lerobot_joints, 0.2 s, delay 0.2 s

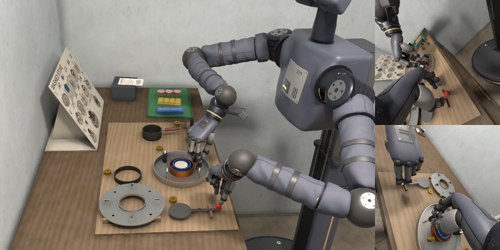R joints 74 25 -95 123 34 -76 76, 430 28 962, 3 2 -100, 89 46 4, 6, tips 15 35 124, 24 56 125, 6 56 125, -10 42 56, -22 42 51. L joints 26 58 -35 116 90 -70 -63, 413 203 936, 17 -3 -98, 14 99 -1, 28, tips 15 -25 125, 24 -68 125, 6 -67 125, -10 -40 66, -21 -39 59. Torso joints 756. Base. Camera 798 1145 1732, -24 -84 -48, -97 24 5
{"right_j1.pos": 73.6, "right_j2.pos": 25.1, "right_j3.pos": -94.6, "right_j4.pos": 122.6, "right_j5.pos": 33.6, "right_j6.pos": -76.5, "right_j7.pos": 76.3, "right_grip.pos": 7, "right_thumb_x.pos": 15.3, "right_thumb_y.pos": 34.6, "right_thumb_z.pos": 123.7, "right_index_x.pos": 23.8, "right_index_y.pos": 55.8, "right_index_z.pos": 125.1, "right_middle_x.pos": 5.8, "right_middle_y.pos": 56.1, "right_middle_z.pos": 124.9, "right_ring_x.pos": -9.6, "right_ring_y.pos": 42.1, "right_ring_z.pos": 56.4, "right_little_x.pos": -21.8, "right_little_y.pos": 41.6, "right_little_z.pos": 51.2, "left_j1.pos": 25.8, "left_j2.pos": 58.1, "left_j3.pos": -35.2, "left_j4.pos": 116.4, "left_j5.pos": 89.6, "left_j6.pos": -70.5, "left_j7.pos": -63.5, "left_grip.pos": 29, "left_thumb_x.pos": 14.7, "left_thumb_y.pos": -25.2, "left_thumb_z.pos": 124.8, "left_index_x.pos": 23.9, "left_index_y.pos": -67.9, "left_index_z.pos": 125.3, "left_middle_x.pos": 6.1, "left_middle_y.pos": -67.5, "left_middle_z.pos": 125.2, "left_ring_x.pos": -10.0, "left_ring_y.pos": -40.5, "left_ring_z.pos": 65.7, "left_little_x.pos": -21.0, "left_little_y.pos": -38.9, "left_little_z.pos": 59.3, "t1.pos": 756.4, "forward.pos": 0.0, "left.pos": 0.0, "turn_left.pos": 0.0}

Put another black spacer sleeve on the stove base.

{"right_j1.pos": 71.4, "right_j2.pos": 25.4, "right_j3.pos": -95.8, "right_j4.pos": 121.5, "right_j5.pos": 30.8, "right_j6.pos": -74.8, "right_j7.pos": 76.4, "right_grip.pos": 0, "right_thumb_x.pos": 15.3, "right_thumb_y.pos": 46.1, "right_thumb_z.pos": 120.0, "right_index_x.pos": 22.9, "right_index_y.pos": 49.9, "right_index_z.pos": 122.7, "right_middle_x.pos": 5.6, "right_middle_y.pos": 50.2, "right_middle_z.pos": 122.6, "right_ring_x.pos": -9.8, "right_ring_y.pos": 41.5, "right_ring_z.pos": 56.5, "right_little_x.pos": -21.2, "right_little_y.pos": 40.8, "right_little_z.pos": 51.9, "left_j1.pos": 25.8, "left_j2.pos": 58.1, "left_j3.pos": -35.2, "left_j4.pos": 116.5, "left_j5.pos": 89.5, "left_j6.pos": -70.5, "left_j7.pos": -63.4, "left_grip.pos": 28, "left_thumb_x.pos": 14.9, "left_thumb_y.pos": -25.3, "left_thumb_z.pos": 124.8, "left_index_x.pos": 23.9, "left_index_y.pos": -68.2, "left_index_z.pos": 125.8, "left_middle_x.pos": 6.1, "left_middle_y.pos": -66.7, "left_middle_z.pos": 124.9, "left_ring_x.pos": -10.0, "left_ring_y.pos": -40.5, "left_ring_z.pos": 65.9, "left_little_x.pos": -20.6, "left_little_y.pos": -38.8, "left_little_z.pos": 59.1, "t1.pos": 756.3, "forward.pos": 0.0, "left.pos": 0.0, "turn_left.pos": 0.0}
